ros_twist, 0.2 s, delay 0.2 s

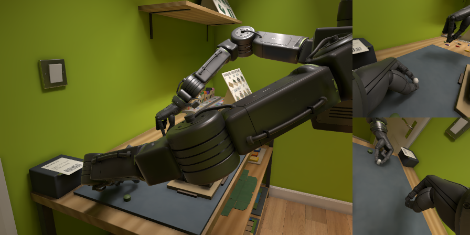R 574 27 109, 6 5 -100, 78 62 8, 0, tips 12 31 103, 16 40 104, 5 37 58, -8 34 51, -18 34 46. L 567 225 34, -32 -64 -70, -90 44 0, 3, tips 14 -28 105, 15 -49 106, 5 -38 53, -8 -36 47, -18 -35 43. Base. Camera 142 760 411, 44 -85 -27, -89 -46 -2

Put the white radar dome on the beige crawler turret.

right_twist: {linear: {x: 0.000, y: 0.000, z: 0.000}, angular: {x: 0.00, y: 0.00, z: 0.00}}
right_gripper: {position: 0.000}
right_thumb: {thumb_x: 0.000, thumb_y: 0.000, thumb_z: 0.000}
right_index: {index_x: 0.000, index_y: 0.000, index_z: 0.000}
right_middle: {middle_x: 0.000, middle_y: 0.000, middle_z: 0.000}
right_ring: {ring_x: 0.000, ring_y: 0.000, ring_z: 0.000}
right_little: {little_x: 0.000, little_y: 0.000, little_z: 0.000}
left_twist: {linear: {x: 0.001, y: -0.001, z: -0.019}, angular: {x: -0.02, y: 0.01, z: 0.01}}
left_gripper: {position: 0.000}
left_thumb: {thumb_x: 0.000, thumb_y: 0.000, thumb_z: 0.000}
left_index: {index_x: 0.000, index_y: 0.000, index_z: 0.000}
left_middle: {middle_x: 0.000, middle_y: 0.000, middle_z: 0.000}
left_ring: {ring_x: 0.000, ring_y: 0.000, ring_z: 0.000}
left_little: {little_x: 0.000, little_y: 0.000, little_z: 0.000}
cmd_vel: {linear: {x: 0.000, y: 0.000}, angular: {z: 0.00}}
